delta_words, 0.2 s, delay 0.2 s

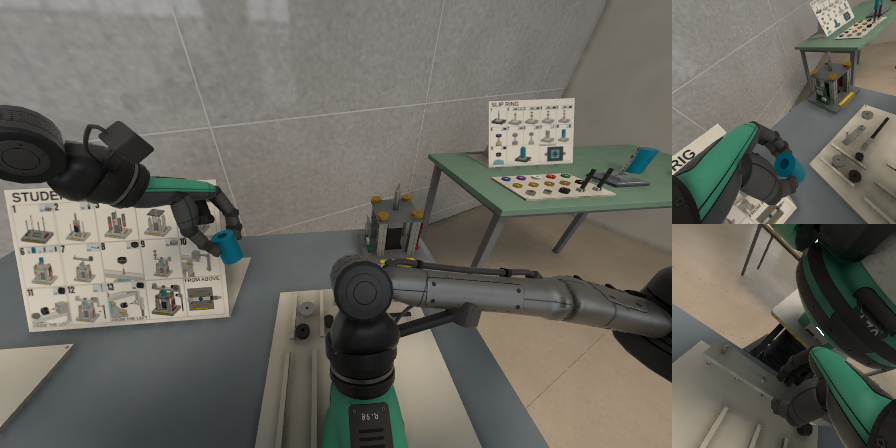R 36 362 38, 0 100 0, 5 0 -100, 22, tips 15 28 124, 23 65 125, 6 65 125, -10 43 56, -22 42 51. L -194 232 293, 25 97 -6, -27 1 -96, 26, tips 15 -25 124, 24 -66 126, 7 -66 126, -10 -43 56, -22 -41 51. Base. Head 6 21. Camera 1210, -1 57 82, 100 3 0

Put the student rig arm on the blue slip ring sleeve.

R right 25 up 10 away 33 tipnear 1 cw 13 close 15t503530488i499484495m500487495r500500500l501500500 L right 67 up 14 away 41 ccw 1 tipleft 1 close 15t503483496i498512496m500505498r500500500l501501501 B500500500
